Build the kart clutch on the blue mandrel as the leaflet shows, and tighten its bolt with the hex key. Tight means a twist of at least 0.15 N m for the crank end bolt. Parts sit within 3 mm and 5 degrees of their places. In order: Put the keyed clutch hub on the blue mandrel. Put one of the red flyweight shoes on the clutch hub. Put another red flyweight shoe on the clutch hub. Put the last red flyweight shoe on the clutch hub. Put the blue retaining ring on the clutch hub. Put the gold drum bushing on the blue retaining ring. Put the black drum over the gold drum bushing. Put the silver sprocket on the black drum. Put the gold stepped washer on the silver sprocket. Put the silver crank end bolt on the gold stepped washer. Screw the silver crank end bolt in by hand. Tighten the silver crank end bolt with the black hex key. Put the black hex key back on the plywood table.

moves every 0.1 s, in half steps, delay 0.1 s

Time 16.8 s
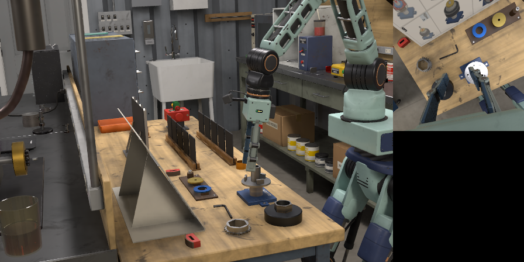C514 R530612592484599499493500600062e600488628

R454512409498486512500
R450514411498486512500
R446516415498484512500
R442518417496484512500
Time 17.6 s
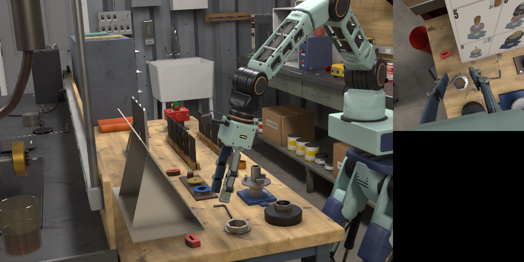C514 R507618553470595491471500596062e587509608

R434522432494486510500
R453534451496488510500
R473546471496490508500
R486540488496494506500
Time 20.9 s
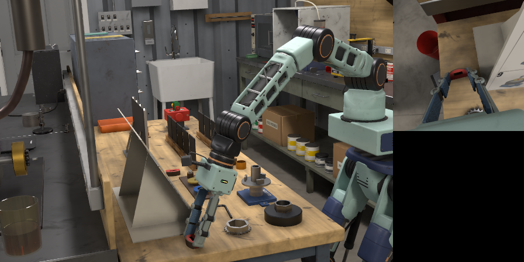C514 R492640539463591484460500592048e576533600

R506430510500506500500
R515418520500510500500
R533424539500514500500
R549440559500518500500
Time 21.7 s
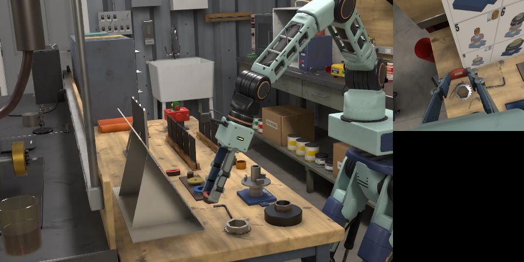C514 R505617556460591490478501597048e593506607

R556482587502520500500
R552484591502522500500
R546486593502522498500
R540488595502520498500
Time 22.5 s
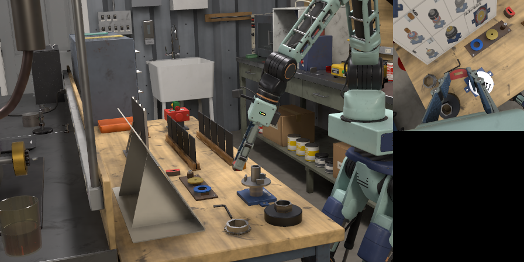C514 R526610597459591503510501600048e613486622

R520530563502518498500
R509550528502512500500
R502548508502508500500
R502532502
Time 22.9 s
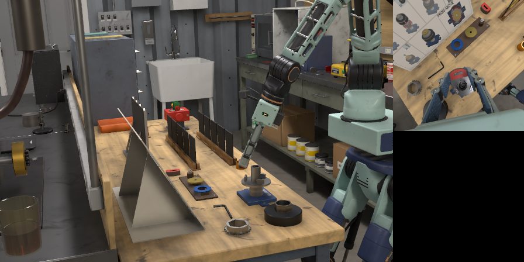C514 R530616611460591508522501598048e614486622

R500514500500502500500
hold
hold
hold
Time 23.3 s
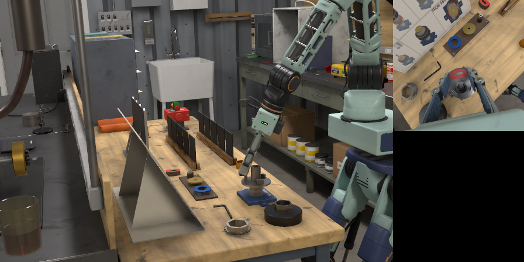C514 R530620611460591510524500597048e612489618

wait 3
R504502498
R508504498500498500500
R508508498
R504510500
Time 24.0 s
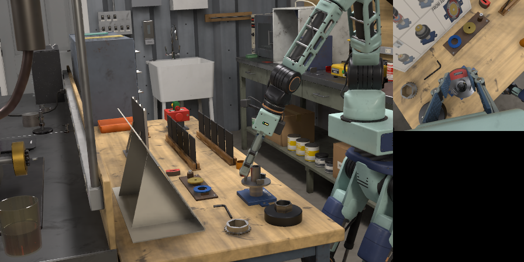C514 R531621611460591510524500597048e613489618

R500510500
R500508500
hold
hold
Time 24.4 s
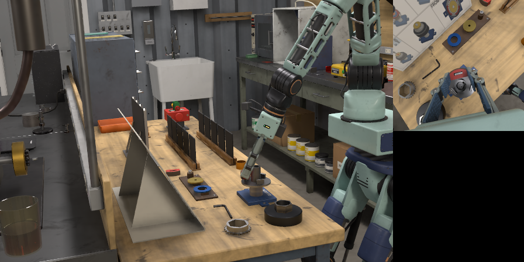C514 R532623611460591509523500597048e612490617

R500500500
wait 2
R500504500
R500510500
R500512500
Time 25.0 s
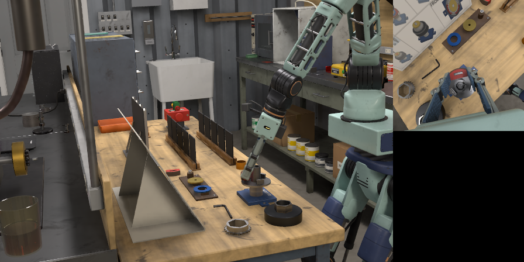C514 R532624611460591510523500597048e612490616

R500510500500500500512
R500506500
hold
hold
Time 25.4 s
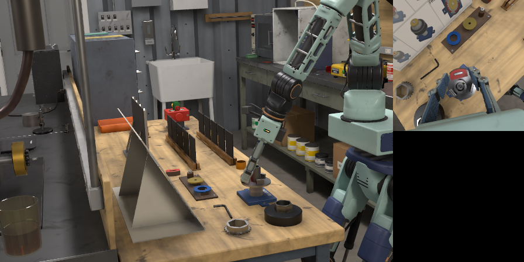C514 R532626611460591510523500597060e611491615

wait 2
R500482500
R500462500
R500438500
R500424500
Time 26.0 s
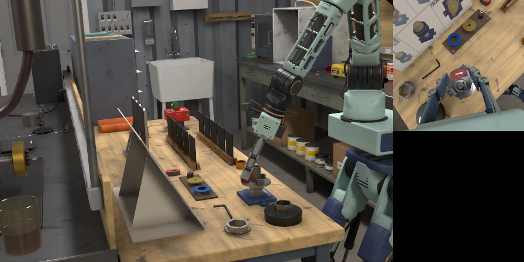C514 R532622611460591509523500597060e613489618

R500424500
R500434502
R498454502
R498474500
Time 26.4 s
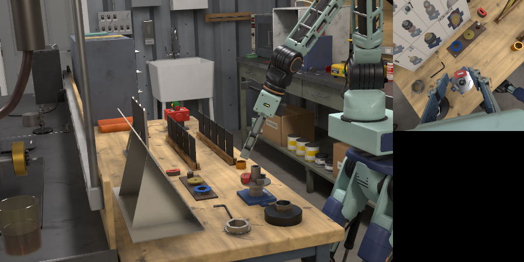C514 R532606611461591509523500597060e619482628

R500488498
hold
hold
hold
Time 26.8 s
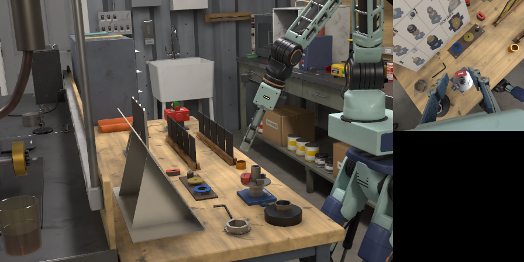C514 R532602611461591509523500597060e621481631

B500499501
B501495502
B502490505
R498500502 B503485507
B504481510
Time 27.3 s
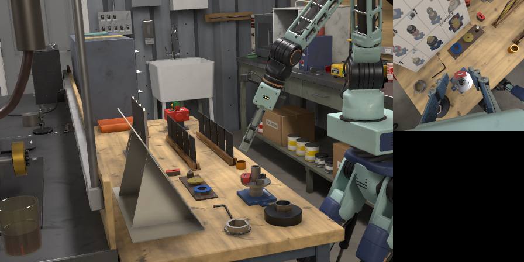C514 R531602612460591509523500597060e620481632

B505477512
B506473514
B507470515
B507467516
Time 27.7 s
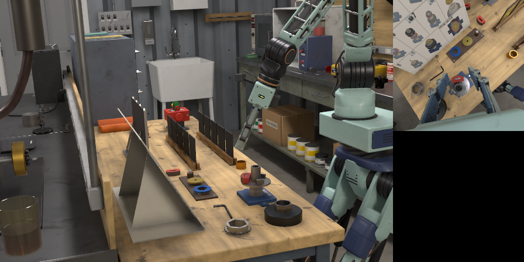C514 R528602616460591508520500598060e616481640

B508465517
B508464518
B508463518
B508465518
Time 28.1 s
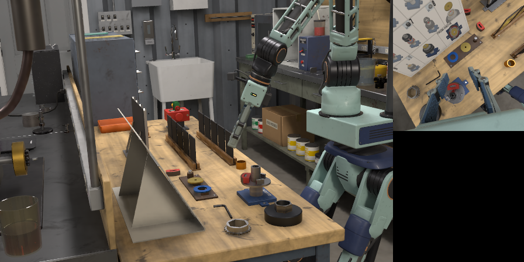C514 R522602624460591506514500599060e609481652

B508466518
B507467517
B507469515
B506472514
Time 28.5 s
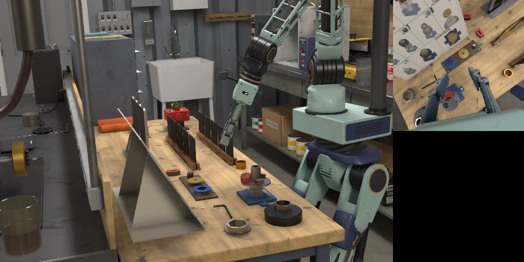C514 R516602632460591504509500600060e602481664

B505476512
B504480510
B504484508
B503489506
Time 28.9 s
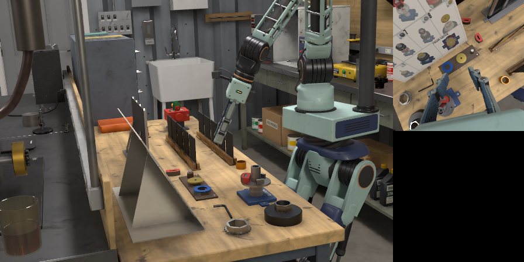C514 R512602637460591502505500600060e596481672

B501494503
hold
hold
hold
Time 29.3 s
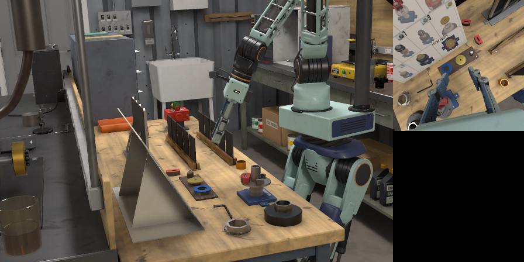C514 R511602638460591501504500600060e594481675

hold
hold
R483504511498502498500
R464510525499506494500
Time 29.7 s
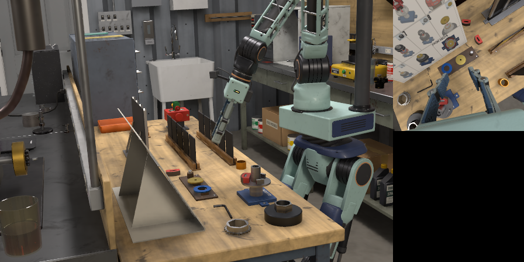C514 R510602638460592501504500600060e594481675

R440516538498508489500
R423518548497512487500
R416520555497514485500
R413522556497512485500
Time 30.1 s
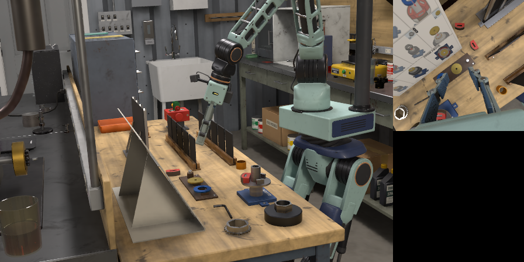C514 R498605646466594503510501599060e583483673

R413522556495512485500
R413520558495514487500
R413520558497514487500
R411522558497514487500
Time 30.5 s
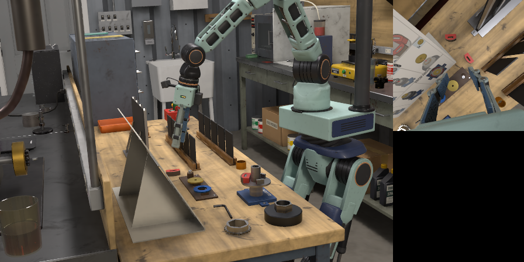C514 R477611660480598504522501598060e564490672

R409526555495514487500
R411530549495514485500
R413542531495514485500
R418554508495516487500
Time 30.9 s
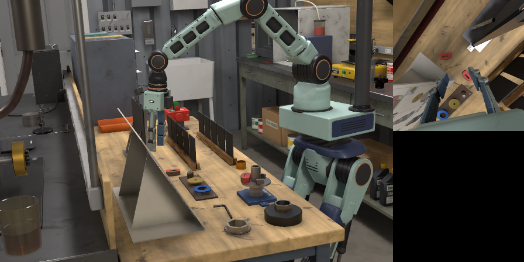C514 R457617671493600503533500595060e542504674

R430558492494514488500
R444554483495510493500
R461540483497508495500
R476524488497506497500
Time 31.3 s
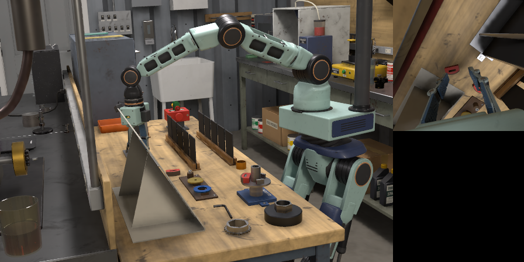C514 R443629669503600500541499591060e524526677

R489510495
hold
hold
hold
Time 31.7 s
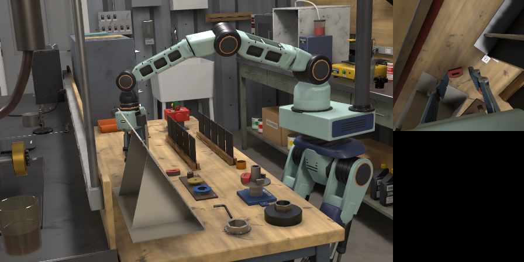C514 R441631668504600498543500590060e521533678

hold
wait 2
R502508492
R506516485
R506520485500502500500
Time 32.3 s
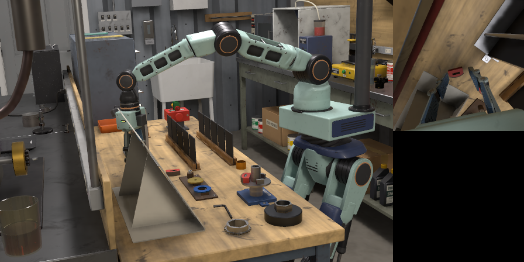C514 R441632667503600498543500590060e521532678

R504520493
R502522498
R500522498
R500520500
